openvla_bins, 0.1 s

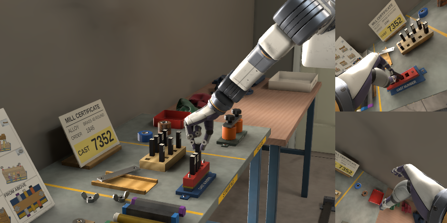R 9 -452 1785, 0 96 27, -91 -10 39, 96, tips 15 -12 123, 21 106 124, 4 106 125, -13 107 122, -28 104 102. L 91 101 1459, -2 96 27, 93 12 -36, 2, tips 15 -35 124, 16 -59 125, 7 -45 63, -10 -43 56, -22 -41 51. Camera 1460, 0 -96 -27

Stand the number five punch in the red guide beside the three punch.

128 128 128 128 128 128 255 128 128 128 128 128 128 128 128 128 128 128 128 128 128 128 128 130 129 128 128 128 2 128 128 128 128 128 128 128 128 128 128 128 128 128 128 128
